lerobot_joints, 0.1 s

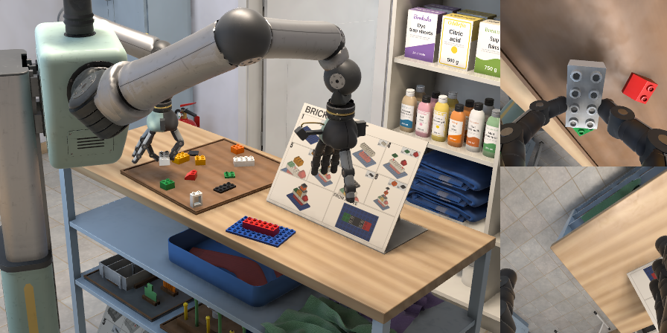R joints 131 40 -133 98 -72 28 51, 549 -301 1143, 0 0 -100, 0 100 0, 126, tips 0 -75 145, 23 74 147, 0 74 147, -23 74 147. L joints 88 94 -107 132 -75 -13 -62, 299 418 943, 1 0 -100, 99 -17 1, 25, tips 0 22 144, 23 -88 140, 0 -21 146, -23 -87 141. Torso joints 822. Base. Camera -65 -1720 1835, 26 88 -39, 96 -28 1
{"right_j1.pos": 131.3, "right_j2.pos": 39.7, "right_j3.pos": -133.2, "right_j4.pos": 97.6, "right_j5.pos": -71.9, "right_j6.pos": 28.4, "right_j7.pos": 50.6, "right_grip.pos": 100, "right_thumb_x.pos": 0.0, "right_thumb_y.pos": -75.3, "right_thumb_z.pos": 145.1, "right_index_x.pos": 23.0, "right_index_y.pos": 73.6, "right_index_z.pos": 146.7, "right_middle_x.pos": 0.0, "right_middle_y.pos": 73.6, "right_middle_z.pos": 146.7, "right_ring_x.pos": -23.0, "right_ring_y.pos": 73.6, "right_ring_z.pos": 146.7, "left_j1.pos": 88.4, "left_j2.pos": 93.5, "left_j3.pos": -107.4, "left_j4.pos": 132.5, "left_j5.pos": -75.0, "left_j6.pos": -13.1, "left_j7.pos": -62.4, "left_grip.pos": 20, "left_thumb_x.pos": 0.0, "left_thumb_y.pos": 21.7, "left_thumb_z.pos": 144.3, "left_index_x.pos": 23.0, "left_index_y.pos": -87.9, "left_index_z.pos": 140.2, "left_middle_x.pos": 0.0, "left_middle_y.pos": -21.0, "left_middle_z.pos": 146.2, "left_ring_x.pos": -23.0, "left_ring_y.pos": -87.3, "left_ring_z.pos": 141.1, "t1.pos": 822.5, "forward.pos": 0.0, "left.pos": 0.0, "turn_left.pos": 0.0}

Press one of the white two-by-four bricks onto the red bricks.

{"right_j1.pos": 131.3, "right_j2.pos": 39.8, "right_j3.pos": -133.2, "right_j4.pos": 97.7, "right_j5.pos": -71.9, "right_j6.pos": 28.4, "right_j7.pos": 50.6, "right_grip.pos": 100, "right_thumb_x.pos": 0.0, "right_thumb_y.pos": -75.3, "right_thumb_z.pos": 145.1, "right_index_x.pos": 23.0, "right_index_y.pos": 73.6, "right_index_z.pos": 146.8, "right_middle_x.pos": 0.0, "right_middle_y.pos": 73.6, "right_middle_z.pos": 146.8, "right_ring_x.pos": -23.0, "right_ring_y.pos": 73.6, "right_ring_z.pos": 146.8, "left_j1.pos": 87.4, "left_j2.pos": 83.3, "left_j3.pos": -106.0, "left_j4.pos": 134.2, "left_j5.pos": -76.4, "left_j6.pos": -13.5, "left_j7.pos": -43.9, "left_grip.pos": 8, "left_thumb_x.pos": 0.0, "left_thumb_y.pos": -0.9, "left_thumb_z.pos": 134.6, "left_index_x.pos": 23.0, "left_index_y.pos": -81.6, "left_index_z.pos": 143.0, "left_middle_x.pos": 0.0, "left_middle_y.pos": 14.0, "left_middle_z.pos": 128.2, "left_ring_x.pos": -23.0, "left_ring_y.pos": -89.6, "left_ring_z.pos": 139.7, "t1.pos": 822.4, "forward.pos": 0.0, "left.pos": 0.0, "turn_left.pos": 0.0}
